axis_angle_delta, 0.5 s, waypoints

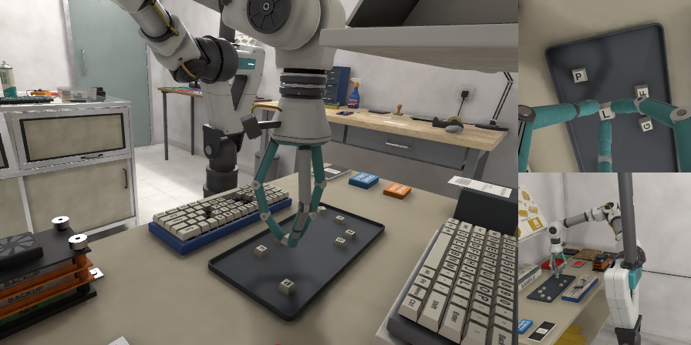R 585 -415 63, 3 0 -100, -74 67 -2, 16, tips 0 -13 200, 12 7 199, -13 8 200. Base. Camera 802 -766 300, -60 73 -33, 76 65 7

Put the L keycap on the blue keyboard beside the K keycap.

position: -10.1 0.0 0.1; rotation: -0.02 0.03 1.00 42.1; gripper: 0.1; thumb: 0.0 0.2 0.0; index: -0.1 -0.1 -0.1; middle: 0.2 -0.2 -0.1
base: 0.0 0.0 0.0
